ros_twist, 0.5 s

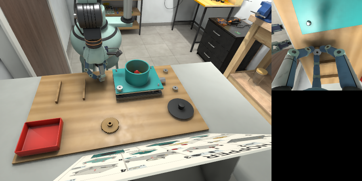R 388 33 36, 1 0 -100, 81 -59 1, 18, tips 0 -16 146, 15 9 146, -15 8 146. Base. Camera 915 94 470, -69 14 -71, 15 99 5

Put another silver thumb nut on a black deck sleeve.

twist: {linear: {x: 0.000, y: 0.015, z: 0.112}, angular: {x: 0.00, y: -0.01, z: 1.17}}
gripper: {position: 0.003}
thumb: {thumb_x: 0.000, thumb_y: 0.000, thumb_z: 0.000}
index: {index_x: 0.000, index_y: 0.000, index_z: 0.000}
middle: {middle_x: 0.000, middle_y: 0.000, middle_z: 0.000}
cmd_vel: {linear: {x: 0.000, y: 0.000}, angular: {z: 0.000}}
